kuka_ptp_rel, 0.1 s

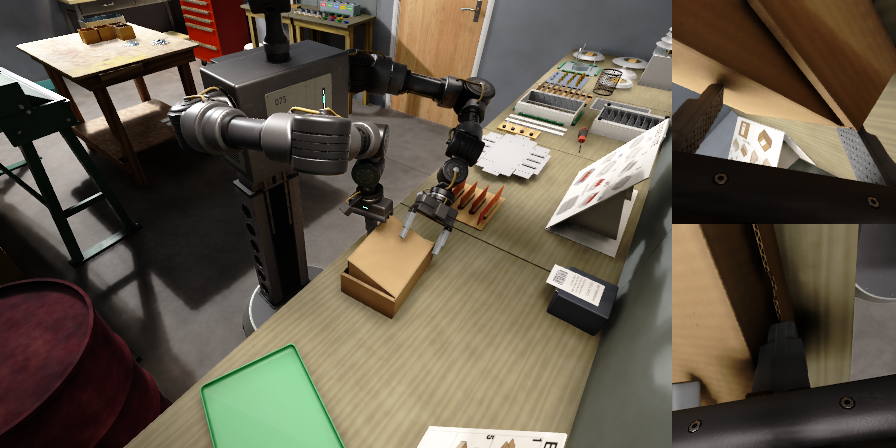R joints 102 -6 -110 114 -67 -3 107, 391 16 92, 10 2 -99, -97 -21 -10, 0. L joints 75 44 -96 112 -30 -1 109, 504 85 93, 16 -76 -64, 69 55 -47, 97. Torso joints 776. Base. Camera 862 -543 776, -55 50 -66, 68 73 -1

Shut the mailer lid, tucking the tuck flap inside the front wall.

R: PTP_REL {A1 0.05, A2 0.16, A3 0.06, A4 0.63, A5 -0.07, A6 -0.18, A7 0.43}
R: GRIP(0.3)
L: PTP_REL {A1 -0.27, A2 0.22, A3 -0.05, A4 0.09, A5 0.41, A6 0.01, A7 -1.28}
L: GRIP(96.3)
